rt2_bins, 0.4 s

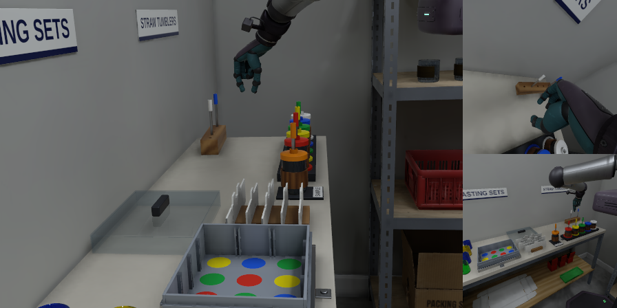R 564 -183 195, 1 -1 -100, 81 -59 1, 16, tips 16 25 124, 15 69 126, 7 43 74, -10 40 66, -22 39 59. Base. Camera 374 1251 385, 16 -95 -25, -99 -16 -5

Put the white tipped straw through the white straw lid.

0 184 86 127 130 130 128 212 128 128 128 128 128 128 128 128 128 128 128 128 128 128 128 128 128 128
